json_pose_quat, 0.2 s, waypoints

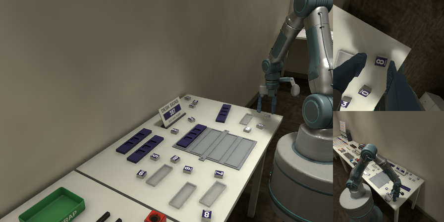R 298 -323 44, -14 -2 -99, -96 -25 14, 54. Base. Camera -31 1035 678, 54 -72 -44, -80 -60 -1
{"arm": {"position": [0.298, -0.323, 0.044], "rotation": [0.051, 0.790, -0.609, -0.049], "gripper": 0.054}, "base": [0.000, 0.000, 0.000]}

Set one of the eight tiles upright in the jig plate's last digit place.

{"arm": {"position": [0.297, -0.323, 0.040], "rotation": [0.054, 0.790, -0.609, -0.048]}, "base": [0.001, 0.000, 0.000]}
